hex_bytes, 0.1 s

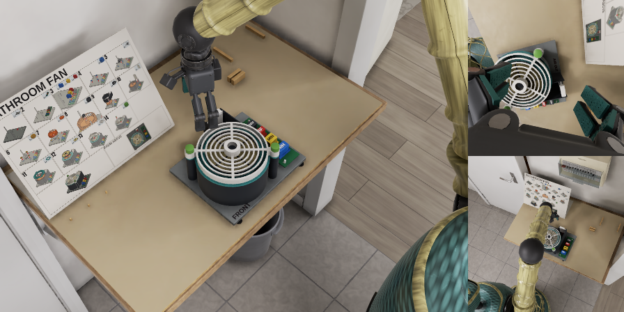R -79 914 817, -1 100 0, -28 0 96, 112. Base. Camera 2008, 0 80 60, 100 0 0

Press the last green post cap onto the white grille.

7478A17D880080080000F800800800
